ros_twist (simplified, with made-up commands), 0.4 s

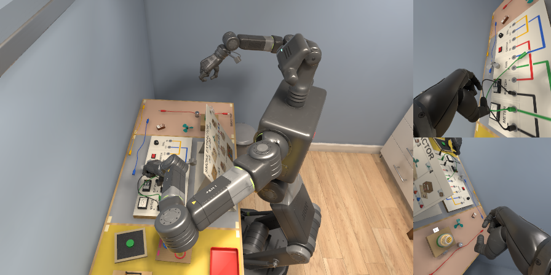R 446 -290 309, 13 -11 -99, 58 82 -1, 9, tips 18 29 107, 18 64 108, 7 43 74, -10 41 66, -21 39 60. L 427 254 137, 21 23 -95, -87 48 -8, 9, tips 18 -30 106, 18 -64 108, 6 -44 74, -10 -41 65, -22 -39 60. Base. Camera -62 822 1118, 29 -65 -70, -90 -44 4

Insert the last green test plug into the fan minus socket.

right_twist: {linear: {x: 0.001, y: 0.000, z: -0.001}, angular: {x: 0.00, y: 0.00, z: 0.00}}
right_gripper: {position: 0.009}
right_thumb: {thumb_x: 0.000, thumb_y: 0.000, thumb_z: 0.000}
right_index: {index_x: 0.000, index_y: 0.000, index_z: 0.000}
right_middle: {middle_x: 0.000, middle_y: 0.000, middle_z: 0.000}
right_ring: {ring_x: 0.000, ring_y: 0.000, ring_z: 0.000}
right_little: {little_x: 0.000, little_y: 0.000, little_z: 0.000}
left_twist: {linear: {x: 0.008, y: -0.167, z: -0.068}, angular: {x: -0.67, y: 0.45, z: 0.15}}
left_gripper: {position: 0.009}
left_thumb: {thumb_x: 0.000, thumb_y: 0.000, thumb_z: 0.000}
left_index: {index_x: 0.000, index_y: 0.000, index_z: 0.000}
left_middle: {middle_x: 0.000, middle_y: 0.000, middle_z: 0.000}
left_ring: {ring_x: 0.000, ring_y: 0.000, ring_z: 0.000}
left_little: {little_x: 0.000, little_y: 0.000, little_z: 0.000}
cmd_vel: {linear: {x: 0.000, y: 0.000}, angular: {z: 0.000}}
